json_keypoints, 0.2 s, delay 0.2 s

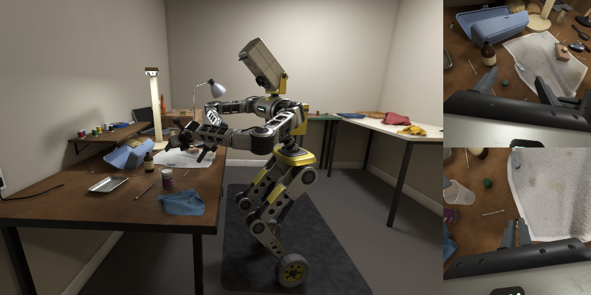R 456 31 50, 55 -1 -84, -33 -92 -21, 9. L 576 79 137, 37 -75 -55, -90 -44 0, 78. Base. Camera 550 1095 424, -19 -94 -28, -98 20 0
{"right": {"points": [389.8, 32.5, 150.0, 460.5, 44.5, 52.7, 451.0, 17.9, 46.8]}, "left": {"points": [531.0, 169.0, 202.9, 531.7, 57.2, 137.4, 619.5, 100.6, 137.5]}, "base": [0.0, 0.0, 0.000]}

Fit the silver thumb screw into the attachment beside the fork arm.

{"right": {"points": [430.6, -55.9, 181.0, 475.2, -36.8, 70.8, 460.9, -49.7, 64.6]}, "left": {"points": [526.3, 159.0, 202.1, 527.6, 46.7, 137.2, 615.4, 90.2, 137.8]}}
